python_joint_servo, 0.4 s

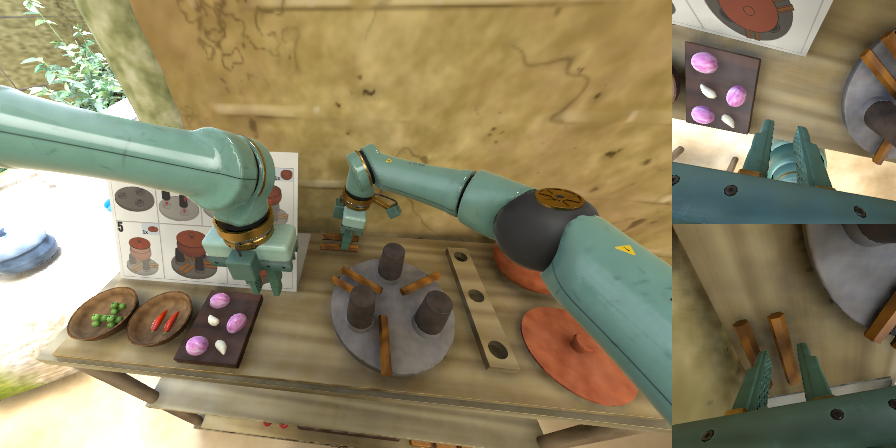R joints 100 0 -100 48 -104 87 -69, 621 18 854, 1 17 -98, -100 0 -1, 29. L joints 129 37 -111 125 132 -89 108, 405 137 953, 0 0 -100, -1 -100 0, 23. Torso joints 241. Base. Head 5 41. Camera 192 7 1283, 75 6 -66, 8 -100 0
right.servo_j([1.739, -0.006, -1.737, 0.837, -1.822, 1.525, -1.202])
right.gripper.move(0.029)
left.servo_j([2.252, 0.651, -1.942, 2.184, 2.296, -1.560, 1.879])
left.gripper.move(0.023)
torso.move(0.241)
base.move(0.000, 0.000, 0.000)
head.move(0.082, 0.720)

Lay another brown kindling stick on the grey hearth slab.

right.servo_j([1.696, -0.022, -1.744, 0.804, -1.828, 1.488, -1.195])
